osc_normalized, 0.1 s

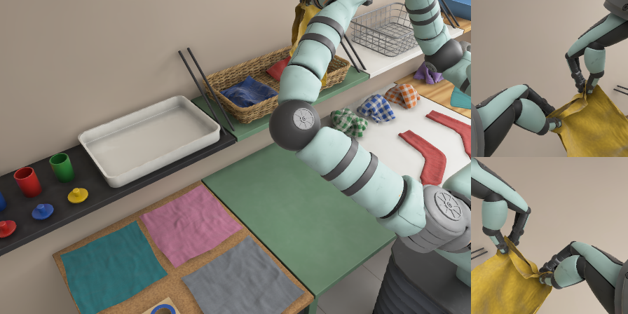R 587 2 674, 62 29 -73, 74 10 67, 0, tips 11 31 105, 19 41 105, 2 40 105. L 581 83 673, 62 -28 -73, -73 12 -67, 0, tips 13 -28 105, 18 -39 104, 2 -38 105. Base. Camera -146 796 1028, 64 -42 -65, -58 -81 -4

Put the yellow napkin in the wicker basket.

[0.079, -0.002, 0.014, 0.005, -0.019, -0.001, 0.99, 0.000, 0.000, 0.000, 0.000, 0.000, 0.000, 0.000, 0.000, 0.000, 0.073, 0.002, 0.010, 0.000, 0.000, 0.000, 1.00, 0.000, 0.000, 0.000, 0.000, 0.000, 0.000, 0.000, 0.000, 0.000, 0.000, 0.000, 0.000]
